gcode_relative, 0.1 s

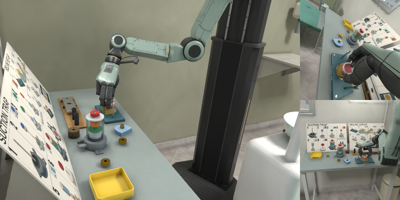R 544 -251 882, 6 -6 -100, 85 52 2, 41, tips 19 23 148, 31 87 150, 8 79 150, -13 51 68. Base. Camera 1211 528 1325, -71 -59 -38, -65 75 7

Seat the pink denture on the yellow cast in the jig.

G91 G1 X0.2 Y0.1 Z-2.0 A0.0 B0.0 C0.0 S26.5
